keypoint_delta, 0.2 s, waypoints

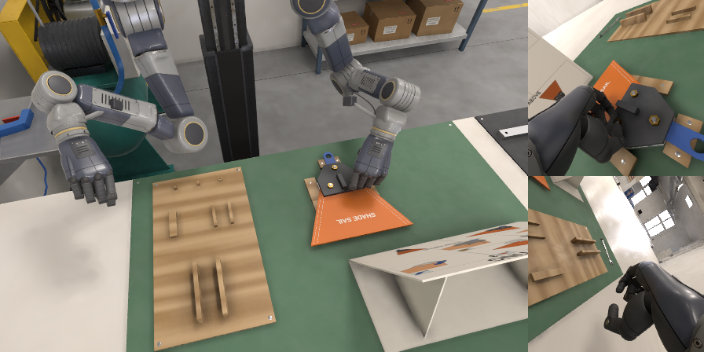R -347 563 385, -4 92 -39, 68 -26 -69, 10, tips 18 29 106, 18 65 108, 6 43 74, -10 40 66, -21 39 59. L 207 686 515, -14 99 -2, 39 7 92, 0, tips 18 -36 106, 18 -60 108, 6 -43 68, -10 -40 60, -21 -40 54. Base. Camera 699, -3 78 62, 100 3 0

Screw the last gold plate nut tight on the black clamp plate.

R500500499498502505503499498t500500501i500500500m500500500r500500499l500500500 L500501500497499496502500504t500502500i501499500m500500502r500500502l500501501 B500500500
